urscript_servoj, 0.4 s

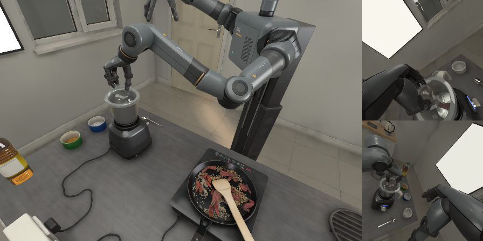R joints 100 57 -52 97 -101 99 -121, 510 -36 1391, 0 0 -100, 100 0 0, 96, tips 17 -13 122, 29 106 124, 6 107 125, -18 107 121. L joints 55 39 -28 87 58 -79 2, 700 154 1189, 3 3 -100, -81 59 -1, 36, tips 17 -21 124, 26 -73 125, 6 -75 124, -14 -43 56. Torso joints 788. Camera 615 821 1537, -19 -75 -63, -98 21 4
servoj([1.7381, 0.9967, -0.9160, 1.6925, -1.7614, 1.7332, -2.1087]) # right
rq_move(0) # right
set_thumb([0.017, -0.013, 0.122]) # right
set_index([0.029, 0.106, 0.124]) # right
set_middle([0.006, 0.107, 0.125]) # right
set_ring([-0.018, 0.107, 0.121]) # right
servoj([0.9621, 0.6850, -0.4865, 1.5143, 1.0081, -1.3840, 0.0311]) # left
rq_move(159) # left
set_thumb([0.017, -0.021, 0.124]) # left
set_index([0.026, -0.073, 0.125]) # left
set_middle([0.006, -0.075, 0.124]) # left
set_ring([-0.014, -0.043, 0.056]) # left
set_torso([0.788])

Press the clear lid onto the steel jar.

servoj([1.7374, 0.9927, -0.9186, 1.6846, -1.7638, 1.7307, -2.1133]) # right
servoj([0.9501, 0.6788, -0.4951, 1.5036, 1.0030, -1.3690, 0.0238]) # left
rq_move(198) # left
set_thumb([0.020, -0.040, 0.119]) # left
set_index([0.025, -0.065, 0.123]) # left
set_middle([0.006, -0.065, 0.122]) # left
set_ring([-0.013, -0.043, 0.056]) # left
